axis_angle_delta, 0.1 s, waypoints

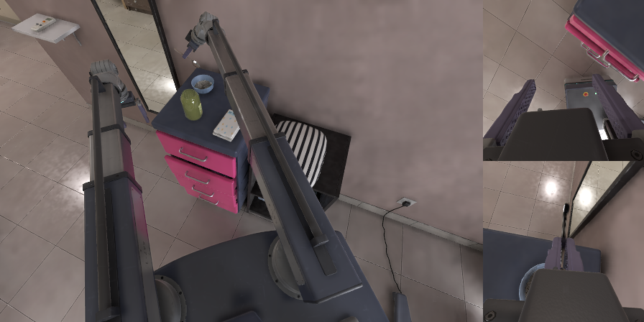R 1030 -59 174, 47 46 -75, 80 -59 13, 6. L 733 210 115, 0 0 -100, 0 -100 0, 80. Camera 27 -20 800, 50 -16 -85, -30 -95 0

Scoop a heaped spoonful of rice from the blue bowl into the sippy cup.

right position: 0.0 0.0 -4.0; rotation: -0.76 0.65 -0.02 0.1; gripper: 0.0
left position: 0.0 0.0 -4.0; rotation: 0.04 -1.00 0.02 0.1
